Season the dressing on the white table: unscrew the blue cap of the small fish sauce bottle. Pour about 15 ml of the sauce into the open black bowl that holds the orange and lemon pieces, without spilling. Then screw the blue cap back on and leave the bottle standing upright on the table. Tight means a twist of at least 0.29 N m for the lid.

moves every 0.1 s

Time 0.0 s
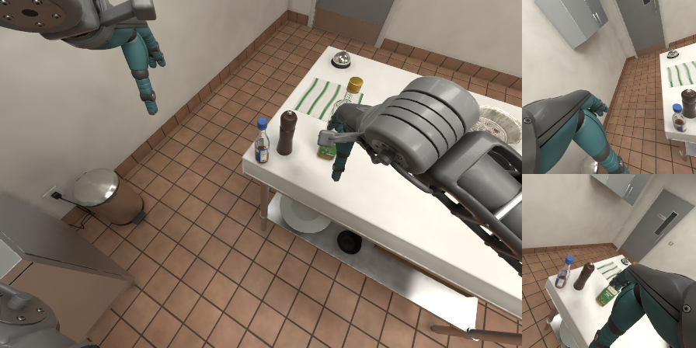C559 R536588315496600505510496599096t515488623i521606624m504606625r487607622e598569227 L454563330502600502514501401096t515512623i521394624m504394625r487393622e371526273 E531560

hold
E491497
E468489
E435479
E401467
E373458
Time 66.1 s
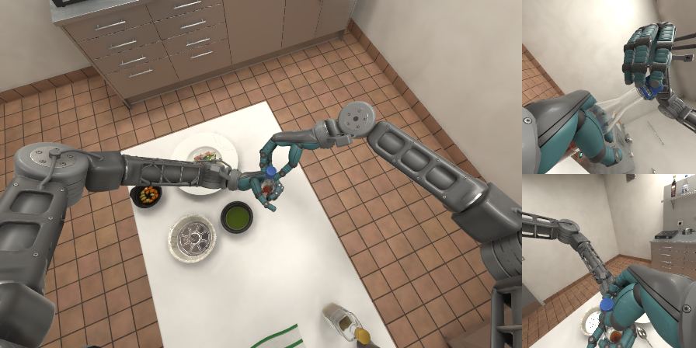C569 R506627300459568439416498554019t516529624i522563625m503563625r488558622e606591248 L514652287561493421421491440001t514487624i520471598m506470590r491472587e403596285 E511569

R498500501500480500500 L498498494501520500500
R497500501501479500500 L497499494501519500500
R497500501501479500500 L497499494501519500500
R497500501501481500500 L497499495501518499500
R497500501500484500500 L498499495501515499500
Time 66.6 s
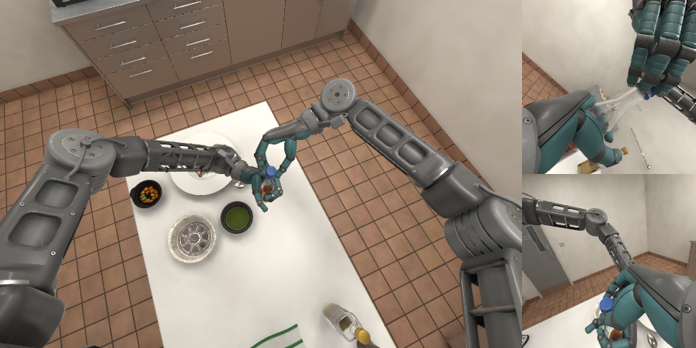C569 R506627300480569430403496524018t515529624i522563625m503562625r488558622e593591258 L510652285532491406405491469002t514487624i520471597m506470590r491472588e416594290 E511569

R498500500500489500500 L500499496501510500500
Rm501492497 L501499497502505500500
R499500500500498499500 Lr501498497
Lr501497498
R499500500 Lr501497498
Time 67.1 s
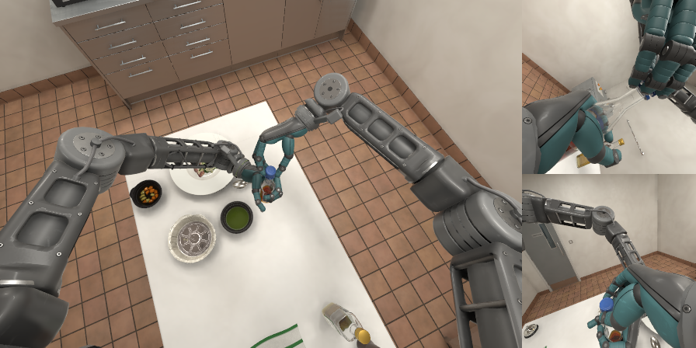C569 R505627300485569429402496517019t515529624i522564625m503562625r488558622e589591260 L509652284525491404403491475002t513488624i520471597m506470590r491469589e420594291 E511569

R500500499 Lr501499496
R501500498 Lt501496500r501500494
R501501497 Lr500502492
R501501496
L502499499
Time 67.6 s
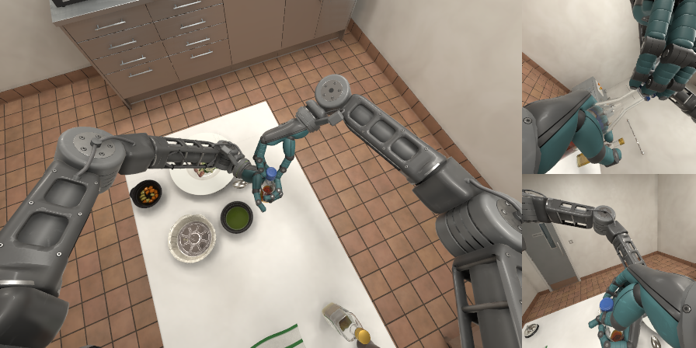C569 R506627299485569429402496517019t515530624i522564625m503563625r488558622e590591260 L510652284525492404403490476001t513487624i520471598m506470590r491469588e420593291 E511569

L502499499501499499500
hold
hold
R500499499
R500497499e501495501
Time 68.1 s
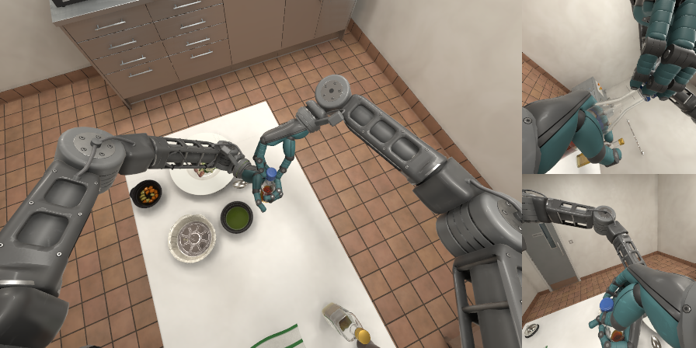C569 R506626299485569429402496517019t514530624i522564625m503563626r488558622e590591260 L510652284525491404403491476001t514486624i520471598m506470590r491469588e420594291 E511569

R500495500
R501493500
R500493500t503528489m501490496
R500500500500500500500 L500500500500500500500
Rt506528489m501489495
